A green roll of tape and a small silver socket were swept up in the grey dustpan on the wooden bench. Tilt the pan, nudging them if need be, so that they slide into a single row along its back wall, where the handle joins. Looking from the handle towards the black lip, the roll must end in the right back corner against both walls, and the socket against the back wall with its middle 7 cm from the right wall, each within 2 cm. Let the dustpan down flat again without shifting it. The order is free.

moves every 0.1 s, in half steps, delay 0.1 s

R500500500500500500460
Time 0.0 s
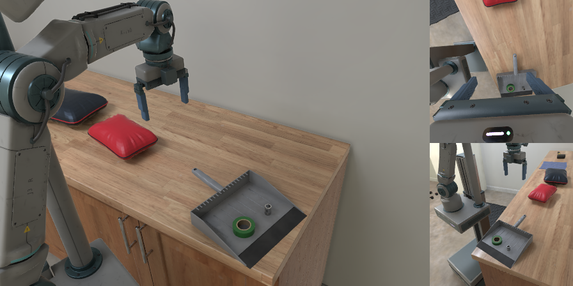C536 R468617453499600500575501566110e430558375

R504502500500500500460
R513508500500500500460
R531518500500500500465
R551530501
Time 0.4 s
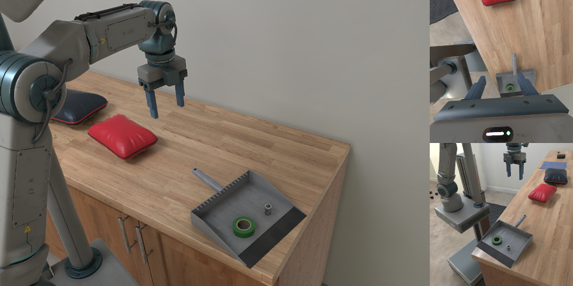C536 R471618454499600500575501566039e431559375

R570542504502498501500
R580548504
R586554503502498501500
R586556503502498501500
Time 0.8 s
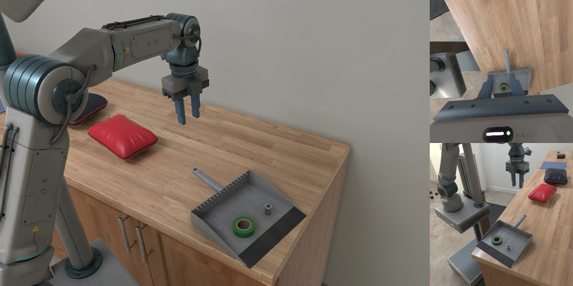C536 R484626454499600500574501567035e437562379

R586558503504498502500
R584558502
R582560501502500501500
R581562503502498501500
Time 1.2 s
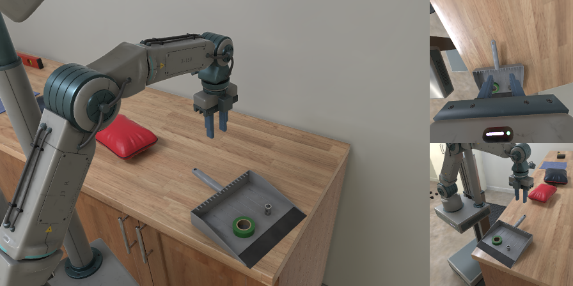C536 R504640455497600502574501568035e450571386

R579564504504498502500
R577566503
R574568504504498502500
R572572503
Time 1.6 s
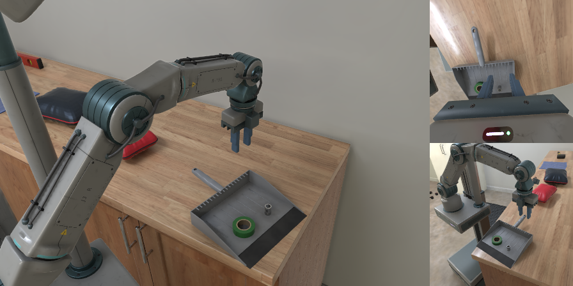C536 R518652456496600503573501568035e459579390

R562574502504498502500
R548570502504498502500
R530556502504498502500
R514540503
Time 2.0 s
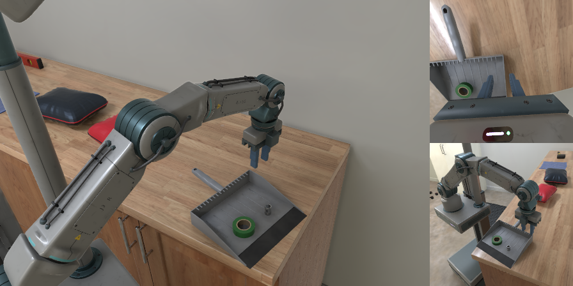C536 R530668457493600506572501570035e471593394

R504520502
hold
R500500500
hold
hold
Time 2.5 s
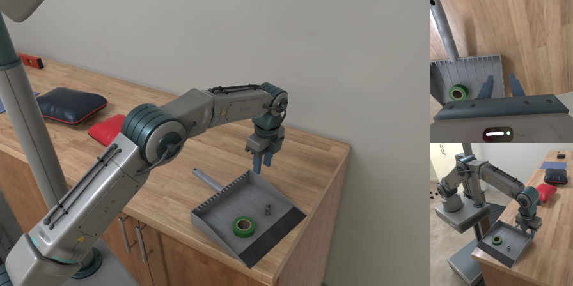C536 R530670457494600506572500570035e472595394

R500504500
R503512499
R503530499
R503550499
R500560500
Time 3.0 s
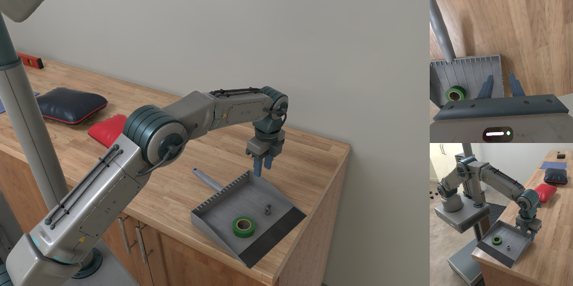C536 R531676457494600506572500570035e473596395

R499558502
R499542502
R498528499
R498516499
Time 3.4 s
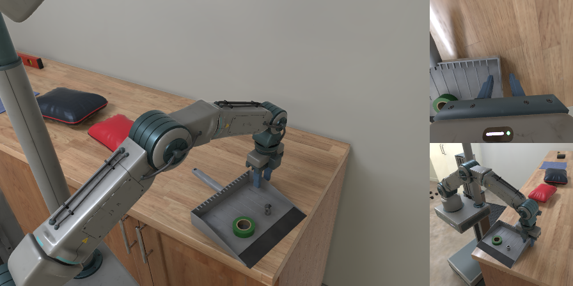C536 R531685457494600506572500570035e474600396

hold
hold
hold
hold
R500498500500500500465
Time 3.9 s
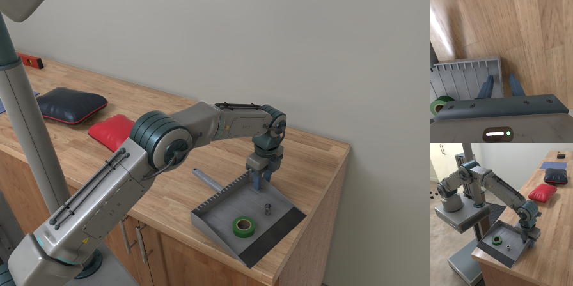C536 R531686457494600506572500570035e474600396

hold
hold
hold
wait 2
R500494500498500495500
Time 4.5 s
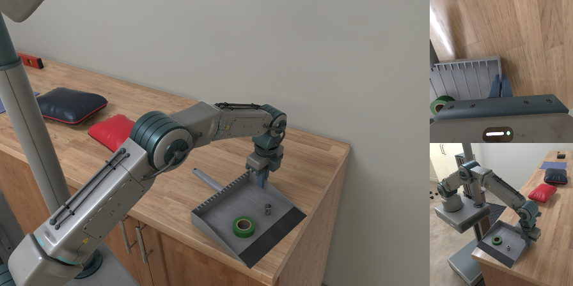C536 R531686457493600506572501570002e474600396

R497486501495500488500
R495476502490500479500
R494468504487500473500
R491466504486500470500
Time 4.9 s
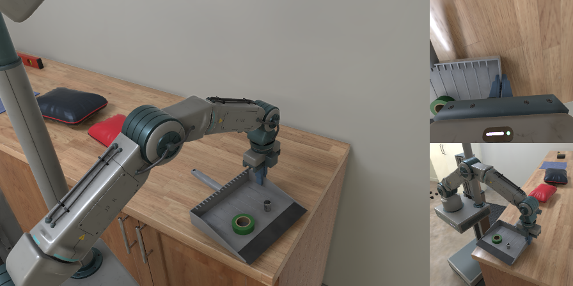C536 R530682458505600500571496570002e468595398

R491464504486500470500
R491470504487500473500
R491476504490500479500
R494486504493500487500
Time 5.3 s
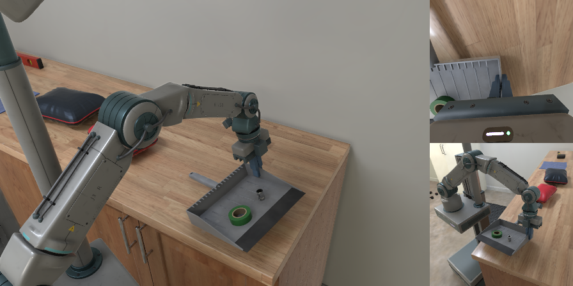C536 R528676459523597492570489571002e458590402

R497492501
R500496500499500497500
R500498500499500497500
hold
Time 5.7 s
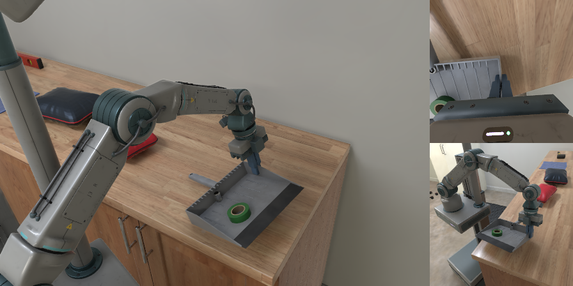C536 R528675459525596491570489571002e457589403

R500500500499500497500
hold
hold
R497496501498500495500
R497494501496500491500
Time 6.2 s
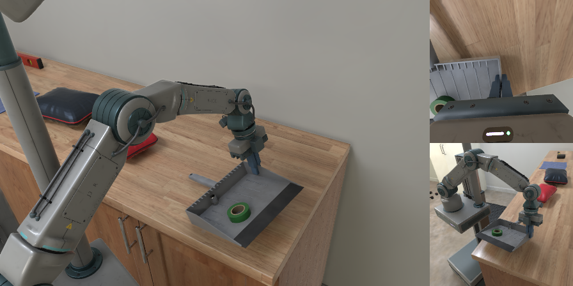C536 R528676459526596490570489571002e457590403

R495492502493500487500
R495492502493500487500
R496492504494500490500
R496494503496500491500
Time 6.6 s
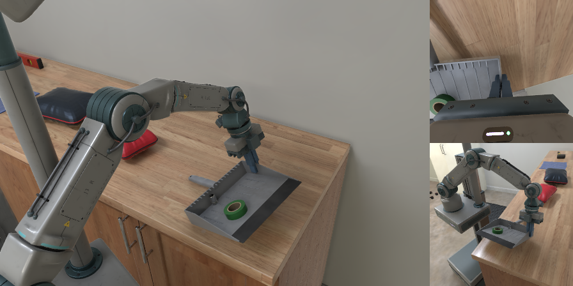C536 R527674459532593485569487571002e453589406

hold
R500498500498500495500
hold
hold
